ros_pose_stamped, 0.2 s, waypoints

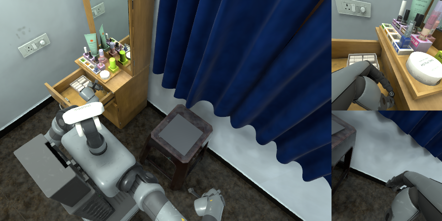R 338 -469 132, 0 0 -100, 97 -25 0, 96, tips 17 -13 122, 29 106 123, 6 107 125, -18 107 121. L 388 525 93, 69 -12 -71, 6 -97 22, 0, tips 16 -34 124, 24 -57 125, 6 -44 69, -13 -40 60. Base. Camera -47 -330 1365, 43 28 -86, 68 -72 11
right_pose: {position: {x: 0.3384, y: -0.4689, z: 0.1318}, orientation: {x: -0.790, y: -0.613, z: 0.000, w: 0.003}}
right_gripper: {position: 0.0960}
right_thumb: {thumb_x: 0.0168, thumb_y: -0.0127, thumb_z: 0.1219}
right_index: {index_x: 0.0291, index_y: 0.1060, index_z: 0.1235}
right_middle: {middle_x: 0.0056, middle_y: 0.1070, middle_z: 0.1246}
right_ring: {ring_x: -0.0180, ring_y: 0.1068, ring_z: 0.1211}
left_pose: {position: {x: 0.3881, y: 0.5247, z: 0.0925}, orientation: {x: 0.922, y: 0.071, z: 0.370, w: 0.091}}
left_gripper: {position: 0.0003}
left_thumb: {thumb_x: 0.0157, thumb_y: -0.0337, thumb_z: 0.1236}
left_index: {index_x: 0.0244, index_y: -0.0573, index_z: 0.1252}
left_middle: {middle_x: 0.0056, middle_y: -0.0438, middle_z: 0.0688}
left_ring: {ring_x: -0.0132, ring_y: -0.0400, ring_z: 0.0602}
base: {forward: 0.0000, left: 0.0000, turn_left: 0.000}

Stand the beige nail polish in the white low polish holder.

right_pose: {position: {x: 0.3383, y: -0.4689, z: 0.1318}, orientation: {x: -0.790, y: -0.613, z: 0.000, w: 0.003}}
left_pose: {position: {x: 0.3647, y: 0.5469, z: 0.1295}, orientation: {x: 0.923, y: 0.060, z: 0.371, w: 0.086}}
left_gripper: {position: 0.0000}
left_thumb: {thumb_x: 0.0172, thumb_y: -0.0425, thumb_z: 0.1214}
left_index: {index_x: 0.0235, index_y: -0.0481, index_z: 0.1218}
left_middle: {middle_x: 0.0056, middle_y: -0.0438, middle_z: 0.0670}
left_ring: {ring_x: -0.0132, ring_y: -0.0400, ring_z: 0.0585}
